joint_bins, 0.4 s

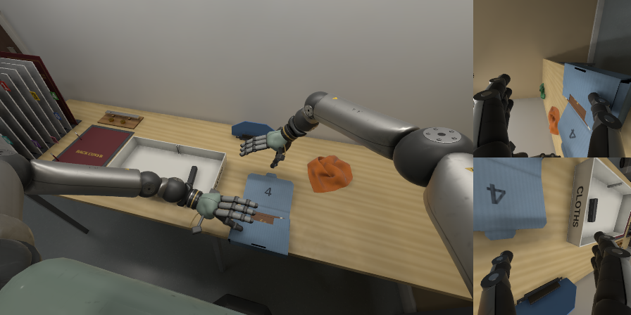R joints 85 5 -106 47 -51 35 42, 646 63 111, -11 56 -82, -14 81 57, 126, tips 0 -75 145, 23 74 147, 0 74 147, -23 74 147. L joints 60 61 -106 109 -7 37 41, 380 64 115, -8 -97 -23, 2 23 -97, 126, tips 0 71 146, 23 -74 147, 0 -74 146, -23 -74 147. Torso joints 775. Base. Camera 129 21 699, 63 16 -76, 25 -97 0

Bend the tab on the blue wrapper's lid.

123 138 135 147 130 113 131 254 128 128 128 128 128 128 128 128 128 128 128 128 128 128 128 128 128 128 128 255 128 128 128 128 128 128 128 128 128 128 128 128 128 128 128 128
